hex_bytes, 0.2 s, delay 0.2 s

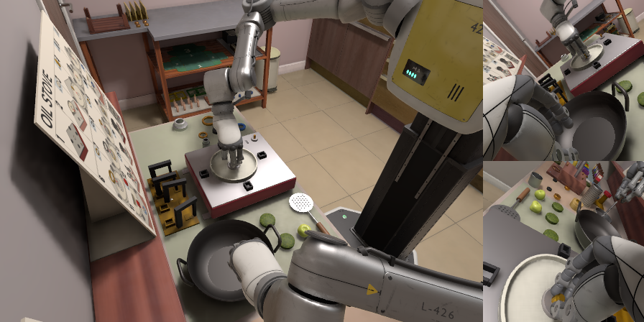R -17 613 639, 0 100 2, 24 1 -97, 6, tips 17 39 134, 26 60 135, 7 61 136, -11 45 61. L 28 541 247, -9 98 19, 42 20 -88, 26, tips 15 -30 134, 25 -71 135, 7 -72 135, -11 -43 71. Base. Camera 699, 1 69 72, 100 -1 0

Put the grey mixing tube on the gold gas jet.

8008057FD7F28078FCFFF8008008007FD81180B8067F37FD800800800800800800800800800BF9800800800800800800800800800800800800800800800
